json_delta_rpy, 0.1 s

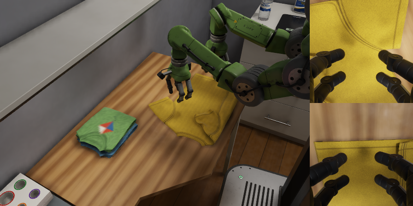R 381 -221 75, 0 0 -100, -99 13 0, 37, tips 18 -27 147, 18 26 147, -18 27 147, -18 -27 147. L 470 -2 83, -1 0 -100, 77 -64 0, 45, tips 18 31 147, 18 -31 147, -18 -31 147, -18 30 147. Base. Camera 209 790 802, 31 -67 -68, -92 -39 -4

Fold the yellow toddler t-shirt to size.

{"right": {"position": {"x": 7.1, "y": -1.1, "z": -2.8}, "grip": 0.28, "index": {"index_x": 0.0, "index_y": -0.7, "index_z": -1.0}, "middle": {"middle_x": 0.0, "middle_y": -1.1, "middle_z": -1.0}, "ring": {"ring_x": 0.0, "ring_y": 2.1, "ring_z": -0.9}}, "left": {"position": {"x": 7.8, "y": 0.4, "z": -2.7}, "rotation": {"roll": 0.4, "pitch": 0.1, "yaw": 0.0}}}
